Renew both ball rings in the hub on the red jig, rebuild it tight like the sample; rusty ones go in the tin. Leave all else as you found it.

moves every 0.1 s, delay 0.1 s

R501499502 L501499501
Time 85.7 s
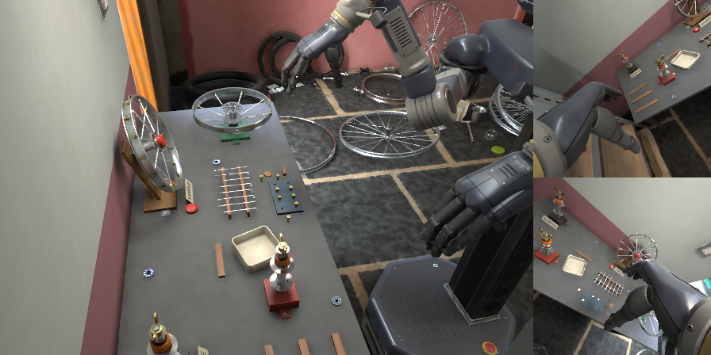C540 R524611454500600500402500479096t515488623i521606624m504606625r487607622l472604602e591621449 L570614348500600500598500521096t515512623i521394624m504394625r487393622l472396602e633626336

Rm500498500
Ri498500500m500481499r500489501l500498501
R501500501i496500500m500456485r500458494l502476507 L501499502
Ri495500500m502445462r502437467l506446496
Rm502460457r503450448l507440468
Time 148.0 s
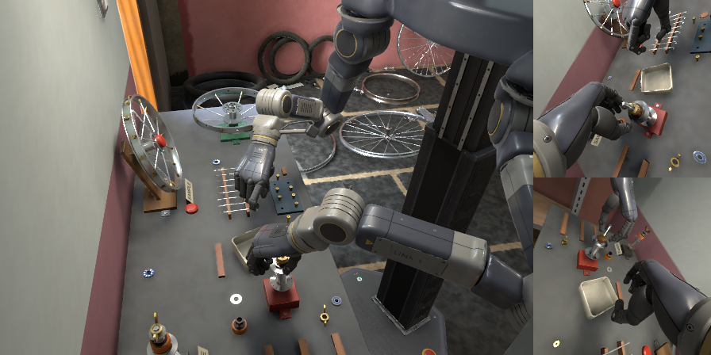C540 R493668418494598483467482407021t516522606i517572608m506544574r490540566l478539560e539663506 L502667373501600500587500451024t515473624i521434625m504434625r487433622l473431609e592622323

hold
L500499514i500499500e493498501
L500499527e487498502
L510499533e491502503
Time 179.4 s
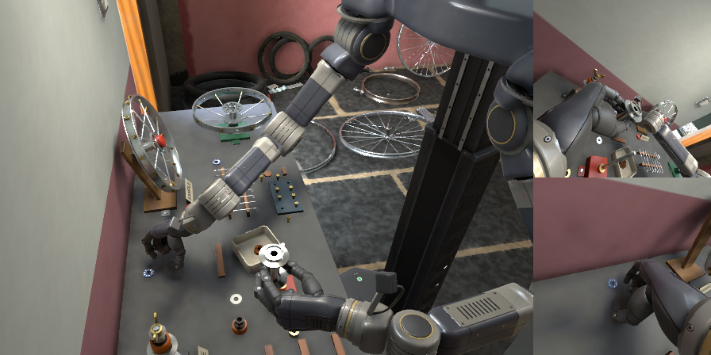C540 R431697395473592470425500566021t517522607i517572608m507544574r490540566l479539559e505648460 L501643353457512590590500543016t514469624i523439626m506438626r490457556l478458551e621648341

R486508497498516502500 Lt504480493m500509496
R494506501499508501500
hold
hold
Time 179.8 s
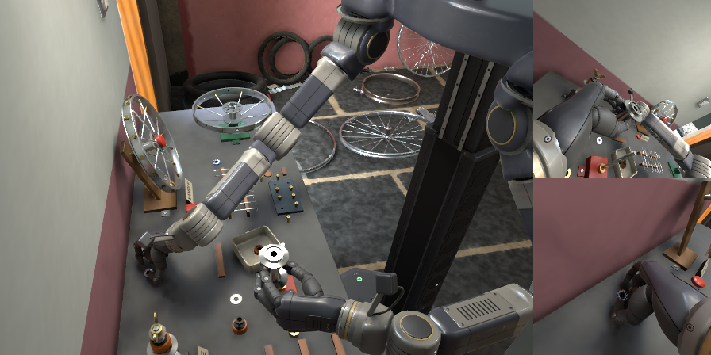C540 R427699394468591473435500576021t517522607i517572608m507544574r490540566l479539559e504643452 L501643353457512590590500543015t515469624i523439626m507438625r490457556l478458551e621648341

hold
R502507502
R503514502t500504500i500495500
R503510502t501512500i502488500
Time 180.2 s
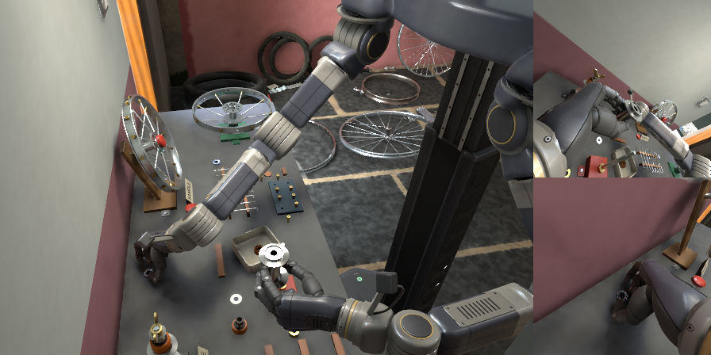C540 R427702394468591473435500576021t517522607i517572608m507544574r490540566l479539559e505643452 L501643353457512590590500543015t515469624i523439626m507438625r490457556l478458551e621648341

R501502502i502488500
Ri500494500
Rt499497499i500498498
Rt500501497i501494496m500500498r500500498l500500498
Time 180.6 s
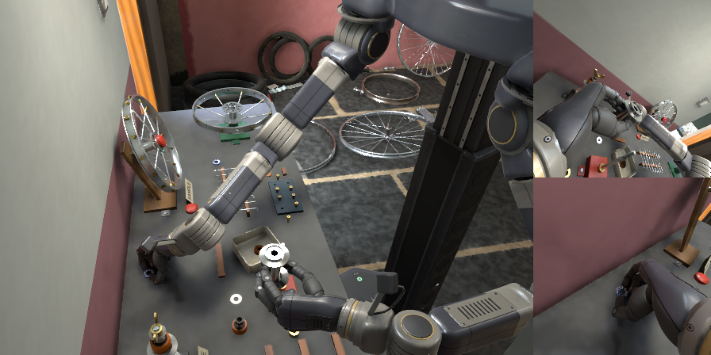C540 R427703394468591473435500576011t518528608i517565609m507544574r490540566l479539559e505643452 L501643353457512590590500543015t515469624i523439626m507438625r490457556l478458551e621648341

Rt500505496i502491495m500500497r500500497
Rm500500497l501500497
Rt500509497i502489496m500500497r500500497
R501497502m500500497r500500497l501501498
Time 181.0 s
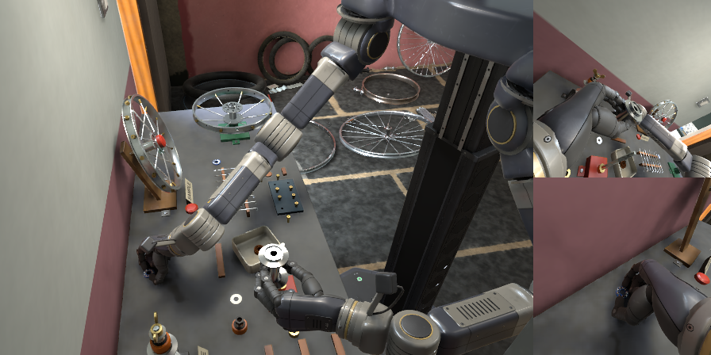C540 R427703394468591473435500576012t518527607i518564608m507544571r490540563l479539557e505643452 L501643353457512590590500543015t515469624i523439626m507438625r490457556l478458551e621648341

R501494502t499508497i501490496m500500497l501501498
R500489501t499507497i501491496m500500497r500500497l500500498
R500486501t499504497i501494497m500500497l500500498
R501485501t499503497m500500497r500501497l500500498
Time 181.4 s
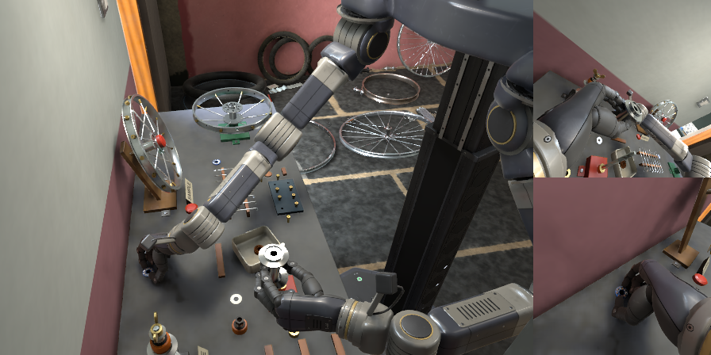C540 R427700394468591473435500576011t518528607i518564609m507544567r490540560l479540554e504644453 L501643353457512590590500543015t515469624i523439626m507438625r490457556l478458551e621648341

R501486502m500500497l500501498
R501492502m500501498
hold
R501499501t499502498r500501499l500501500
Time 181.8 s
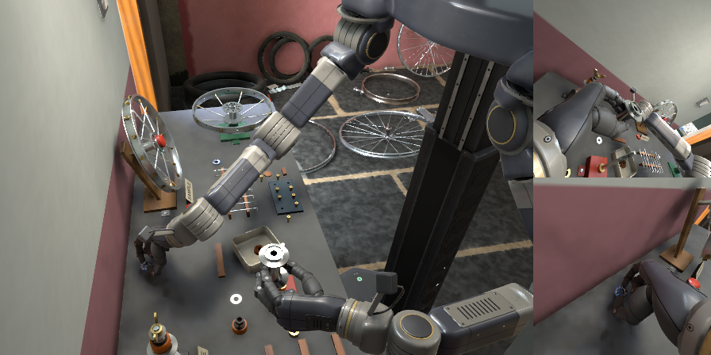C540 R427696394468591473435500576011t518528606i518564609m507545564r490541558l478541552e504644454 L501643353457512590590500543015t515469624i523439626m507438625r490457556l478458551e621648341

hold
R501497501
R501491501
R503483501500498500500
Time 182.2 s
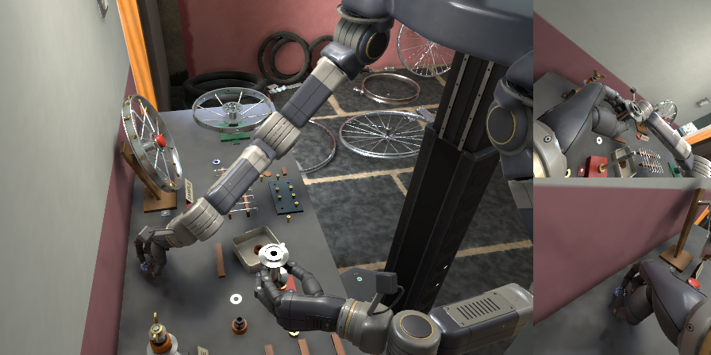C540 R427694394468591473435500576012t518528606i518564609m507545563r490542557l478542552e504644454 L501643353457512590590500543015t515469624i523439626m507438625r490457556l478458551e621648341

R511472499500492500500
R520464498500486500500e500510522
R531462496499478500500t499503499r500501499e503514528
R539464494500472500500t500504498i501492496l500500499e508516530
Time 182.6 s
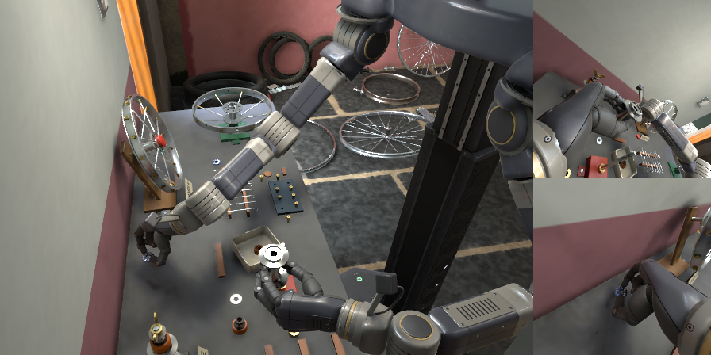C540 R436680393474591466421500561012t518528607i518564609m507545563r490542557l478542552e505648463 L501643353457512590590500543015t515469624i523439626m507438625r490457556l478458551e621648341

R543470493500468500500t500505498e510516527
R544475493500467500500t500506497i501491496m500500499e511514525
R545480492500467500500t500507496i502490495e510511521
R545482491500467499500t500508496i502489495e509508518
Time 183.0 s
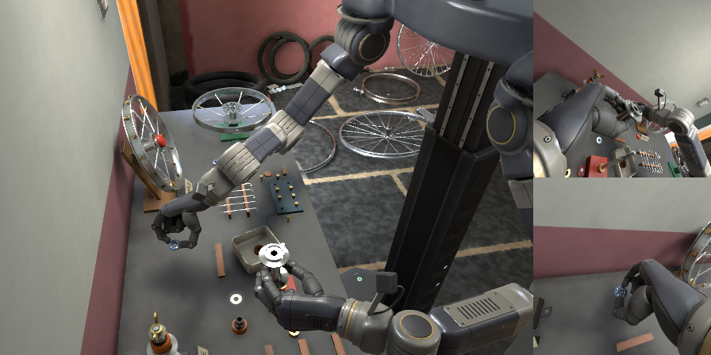C540 R456669389492591459401500517012t518528607i518564608m507545563r490543556l478542551e509655474 L501643353457512590590500543015t515469624i523439626m507438625r490457556l478458551e621648341

R544484491500467499500e506505515
R544484492499467500500e503503513
R544485491499467500500e500500510
R544485491500468499500e496497506
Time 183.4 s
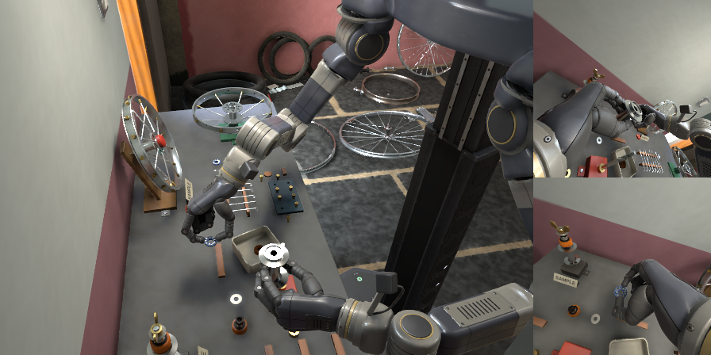C540 R476662385513591460405500468011t518528607i518563609m507545563r490543556l478542551e511656480 L501643353457512590590500543015t515469624i523439626m507438625r490457556l478458551e621648341

R545485491500467499500e492494502
R545486491500467500500e489493499
R543487491500469500500e488491496
R540489491500471499500e488490494
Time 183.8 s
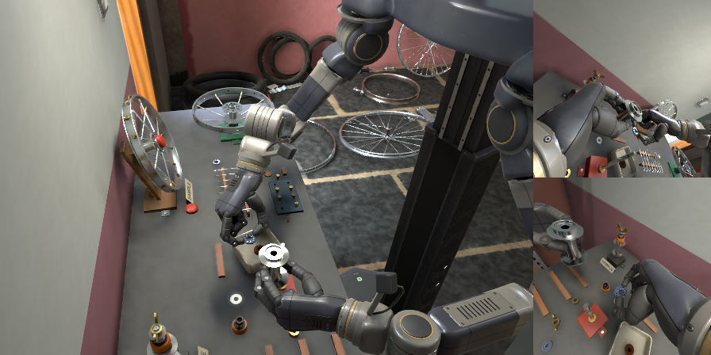C540 R496657381531591471431500427011t518528607i518563609m507545563r490543556l478542551e507653480 L501643353457512590590500543015t515469624i523439626m507438625r490457556l478458551e621648341

R530495493500478499500e491493494
R519500496499486500500
R510501499499493500500t499507496i501491495
Rt499504497i501493497
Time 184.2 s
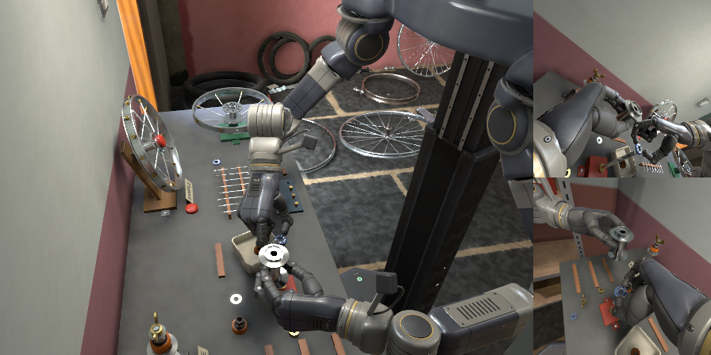C540 R505656378537591479450500413011t518528607i518564609m507545563r490543556l478542551e505652478 L501643353457512590590500543015t515469624i523439626m507438625r490457556l478458551e621648341

Rt499503497i501494497
hold
Rt499503498m500500501
R500501501
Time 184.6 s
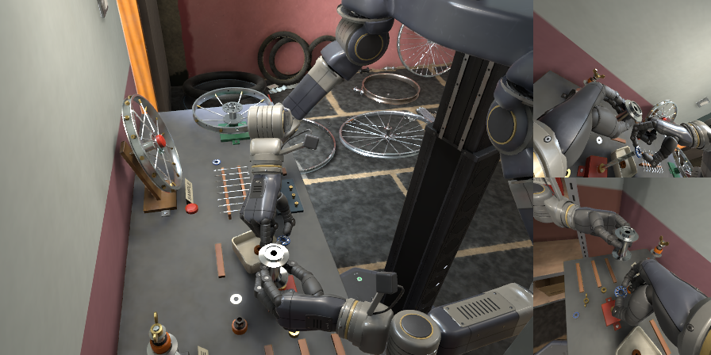C540 R505656379537590479451500413012t518528607i518564609m507545563r490543556l478542551e505652478 L501643353457512590590500543015t515469624i523439626m507438625r490457556l478458551e621648341

R500503502
R500504502
R500503501
R500504501
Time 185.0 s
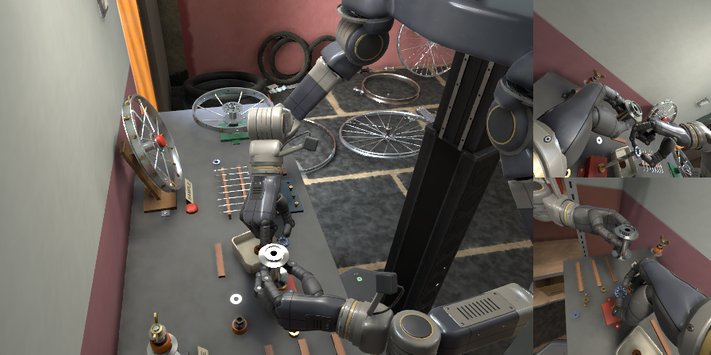C540 R505657379537590479450500413012t518528607i518564609m507545563r490543556l478542551e506653479 L501643353457512590590500543015t515469624i523439626m507438625r490457556l478458551e621648341

R501506501
R501511501
R501517502
R500524502 Lt502480493i499510497m499508497
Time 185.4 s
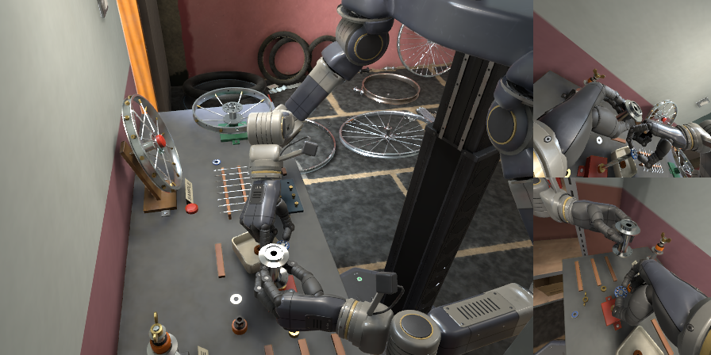C540 R505662379537590479450500413012t518528607i518564609m507545563r490543556l478542551e509655480 L501643353457512590590500543015t515469624i523439626m507438625r490457556l478458551e621648341

R501529501
R501531501
R501531502l501500501
R500531502e512506506
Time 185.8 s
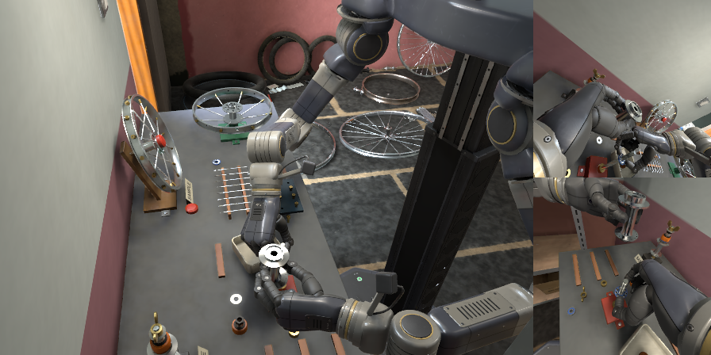C540 R505674379537590479450500413011t518528607i518564609m507545563r490543556l478542551e517660483 L501643353457512590590500543015t515469624i524439626m506438625r490457556l478458551e621648341

R500531501
R501528501
R501523502
R500516502
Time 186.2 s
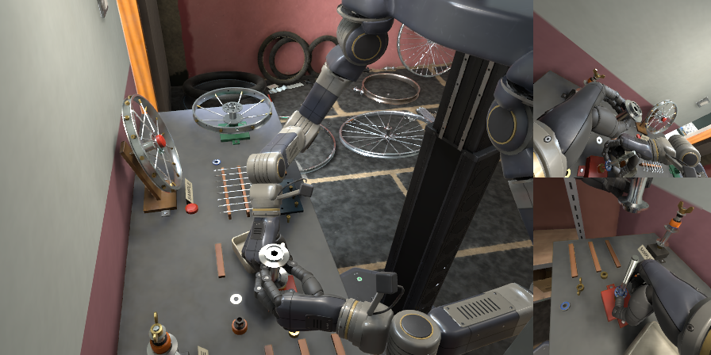C540 R505687379537590479450500413011t518528607i518564609m507545563r490543556l478542552e522662485 L501643353457512590590500543015t515469624i524439626m506438625r490457556l478458551e621648341

R501510501t500502498i501495498
R501504501t500501499i500498499
Rt500499500i500501500
Rt499497500i500502500
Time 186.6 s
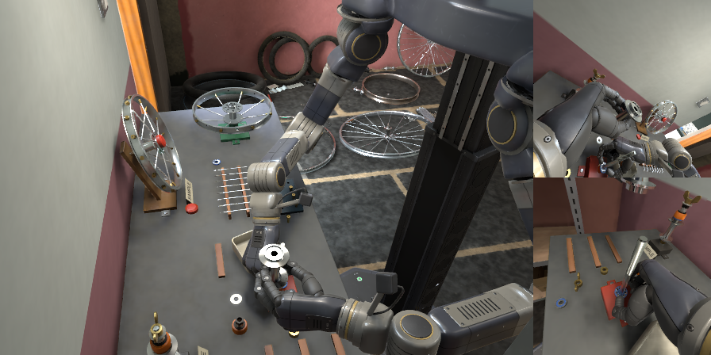C540 R505691379537590479450500413012t518528607i517564609m507545563r490543556l478542552e523663485 L501643353457512590590500543015t515469624i524439626m506438625r490457556l478458551e621648341

Rt499496501i500504500
Rt499495500i499504500
Ri499506500m500499505r500499502l500500502
Ri499504499m500498507r500498506l500499503
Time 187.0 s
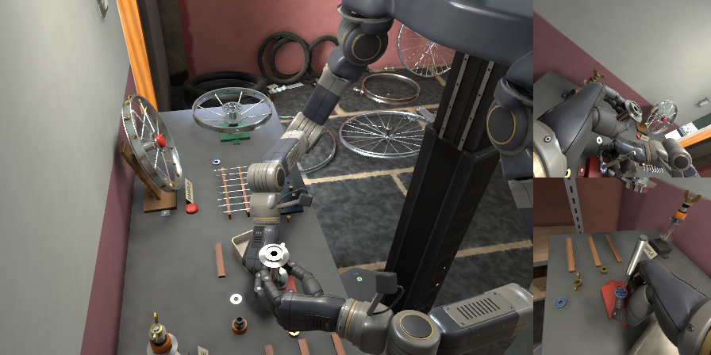C540 R505691379537591479450500413019t517522607i517569609m507545565r490542557l478541552e523663485 L501643353457512590590500543015t515469624i524439626m506438625r490457556l478458551e621648341

Ri500502499m500499507r500498506l500499503
Rt500501500m500500505r500500502l501497504
Rm500500504r500500502
Rr500500502l501499503
